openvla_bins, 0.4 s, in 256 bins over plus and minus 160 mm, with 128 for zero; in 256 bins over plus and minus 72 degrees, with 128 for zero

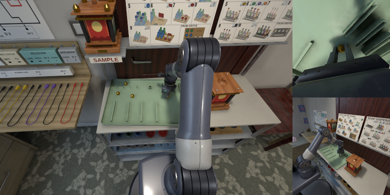R 142 -12 867, 0 62 79, 51 -68 53, 24. Base. Camera 691, 0 -62 -78

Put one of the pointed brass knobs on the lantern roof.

136 127 110 128 126 126 0 128 128 128
